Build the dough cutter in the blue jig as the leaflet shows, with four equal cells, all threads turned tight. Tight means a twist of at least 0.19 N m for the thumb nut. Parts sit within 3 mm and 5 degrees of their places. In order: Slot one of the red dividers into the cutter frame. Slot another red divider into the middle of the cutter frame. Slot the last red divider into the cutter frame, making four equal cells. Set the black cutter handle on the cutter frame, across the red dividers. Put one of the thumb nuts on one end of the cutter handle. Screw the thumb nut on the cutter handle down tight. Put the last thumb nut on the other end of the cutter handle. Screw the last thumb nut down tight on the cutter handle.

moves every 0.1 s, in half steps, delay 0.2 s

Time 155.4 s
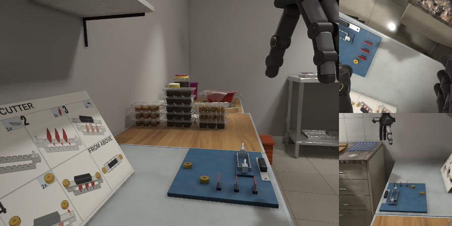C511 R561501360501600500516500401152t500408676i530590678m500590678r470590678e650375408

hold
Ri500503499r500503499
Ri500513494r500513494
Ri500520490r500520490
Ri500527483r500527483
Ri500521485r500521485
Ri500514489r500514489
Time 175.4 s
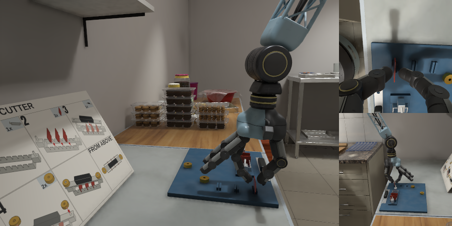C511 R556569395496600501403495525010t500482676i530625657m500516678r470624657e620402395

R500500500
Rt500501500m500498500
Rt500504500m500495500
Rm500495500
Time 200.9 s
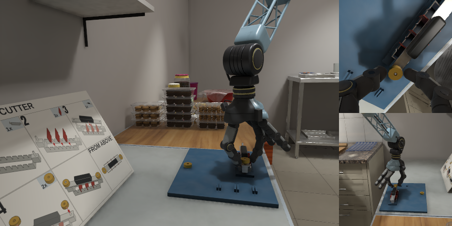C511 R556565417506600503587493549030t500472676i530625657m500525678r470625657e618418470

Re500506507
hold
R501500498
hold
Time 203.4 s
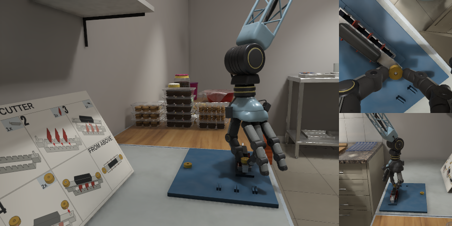C511 R556564418503600494544493410022t500476676i530601673m500522678r470597675e620406454

Rt500504499i500499500m500495499r500502499
R500500500500490500500t500502499i500501500m500498499r500500499
R500500500500476500500t500499500i500501499m500500499r500499500
R501500498500446500500m500501500
R501500498500414500500t500499500
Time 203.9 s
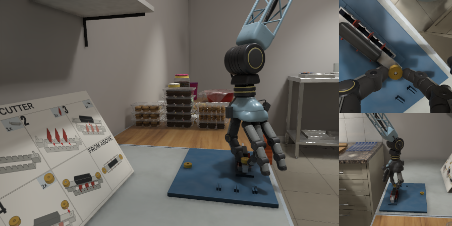C511 R556564418503600494547493412022t500476676i530600674m500522678r470599674e620406455

R500500500501398498500m500501500e495534547
R500500500501398498500t500498500m500502500
R499500497500400500500t500497500
R501500498500400500500t500498500m500502500
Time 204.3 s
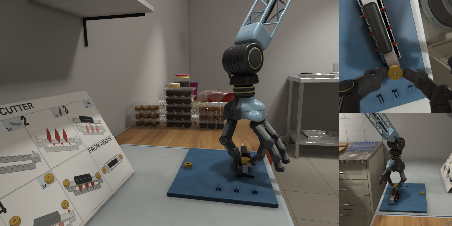C511 R556564418507600497591493459026t500474676i530600673m500523678r470598674e619413464

R503502499500400500500i500511494m500501500r500511494e497534541
R501502498500402500500i500514491r500515492e498546554
R500500500500422500500t500500499i500516490r500520488
R501500498500460500500i500513491r500516489
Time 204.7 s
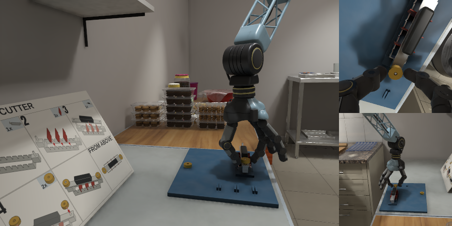C511 R557564417507600502594493532030t500472677i530606670m500525678r470603671e618420473

Ri500510492r500510492
Rr500505495
Ri500503497r500503497
Rt500503500m500497500
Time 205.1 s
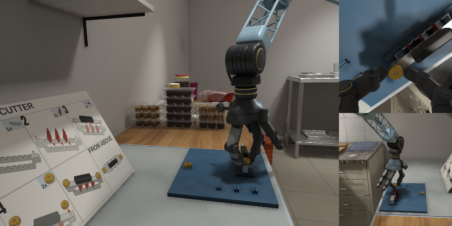C511 R557564417506600504582493556030t500472676i530622660m500525678r470621660e618422475

R499498502500502500500t500501500m500498500
R501498503500504500500t500504499i500502498m500494498r500498502
R501500503500506500500t500502500i500504497m500498500r500501499
R500500500500508500500t500501500m500499500r500501499
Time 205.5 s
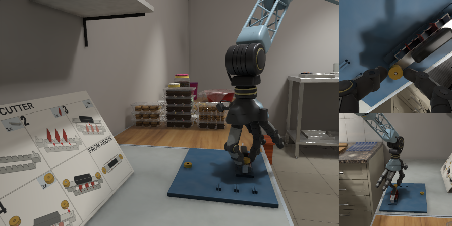C511 R556564417506600504583493555026t500474676i530621660m500524678r470624657e618421475

R500500500500514500500t500503499i500502498m500496499r500499501
R500500500500534500500t500505498i500496504m500491497r500493505e499496494
R498500499500566500500t500507498i500493506m500489496r500493506
R498500499500588500500i500492506m500490497r500492506
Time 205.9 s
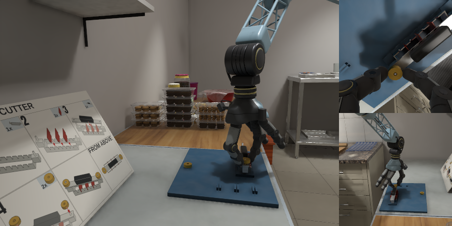C511 R557564418506600503588493547023t500475675i530623658m500521677r470623658e618421474

R500498500500598500500i500492506r500492506
R499498502500600500500i500492506r500492505e505474477
R499500502499600502500t500507498i500492505r500492505
R499500502499600502500i500492505r500492505
